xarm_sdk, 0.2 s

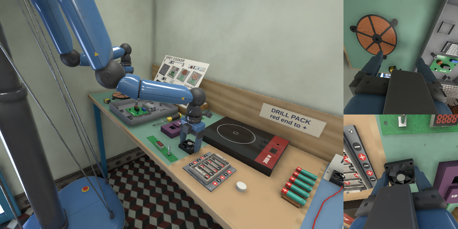R 430 -454 867, 0 0 -100, -8 100 0, 69. L 470 210 973, 0 0 -100, 1 -100 0, 94. Base. Camera -45 -841 1295, 61 67 -43, 76 -65 7
right.set_servo_cartesian([430.1, -453.9, 866.8, -179.9, 0.1, -175.7])
right.set_gripper_position(626)
left.set_servo_cartesian([470.5, 210.3, 972.8, -179.8, 0.2, 0.3])
left.set_gripper_position(850)
base.move(0.0, 0.0, 0.0)

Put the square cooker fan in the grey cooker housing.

right.set_servo_cartesian([430.3, -454.0, 881.5, -179.9, 0.1, -175.2])
right.set_gripper_position(595)
base.move(0.0, 0.2, 0.0)
